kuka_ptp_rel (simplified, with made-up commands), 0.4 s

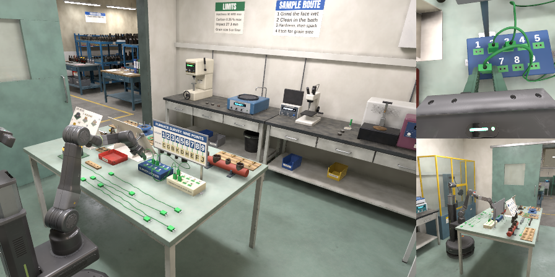R joints -21 30 73 -15 45 28, 689 135 122, 56 2 -83, 2 -100 -1, 24. Torso joints 250. Base. Camera -378 -1280 948, 73 58 -36, 63 -77 4

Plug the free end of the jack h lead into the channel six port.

PTP_REL {A1 0.09, A2 1.36, A3 1.98, A4 -1.85, A5 -3.28, A6 1.28}
GRIP(0.0)
